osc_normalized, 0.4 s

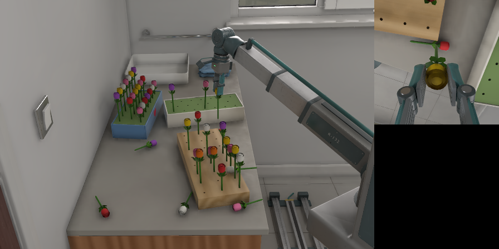R 768 155 237, 1 9 -100, 99 -12 0, 25. Base. Camera -567 1048 983, 76 -42 -49, -50 -87 -3

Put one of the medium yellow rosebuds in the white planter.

[0.462, -0.310, 0.013, -0.002, -0.008, 0.079, 0.54, 0.000, 0.000, 0.000]
